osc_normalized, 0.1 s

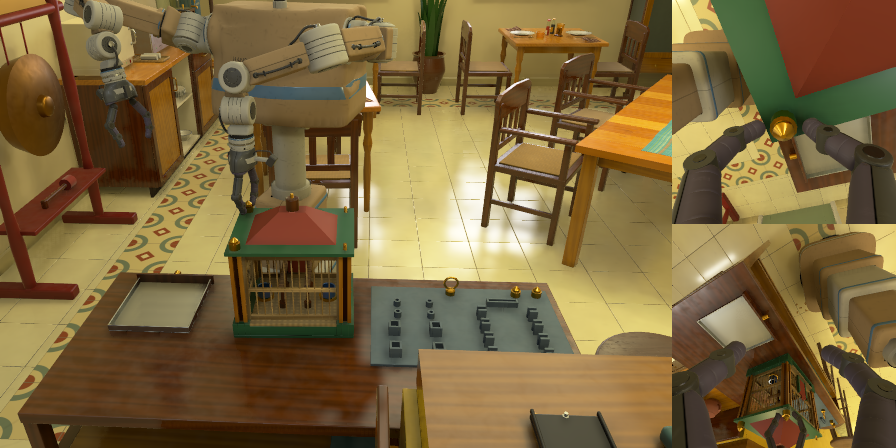R 325 -304 359, 7 24 -97, -96 26 0, 69, tips 0 -43 146, 0 42 147. L 402 56 250, 0 0 -100, 100 2 0, 33, tips 0 25 146, 0 -25 147. Base. Camera 1515 664 854, -84 -29 -47, -32 95 -1

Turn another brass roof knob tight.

[0.001, 0.002, 0.000, 0.000, 0.000, 0.000, -0.10, 0.000, 0.000, 0.000, 0.000, 0.000, 0.000, 0.002, -0.002, 0.000, 0.001, 0.001, 0.332, 0.48, 0.000, 0.000, 0.000, 0.000, 0.000, 0.000, 0.000, 0.000, 0.000]
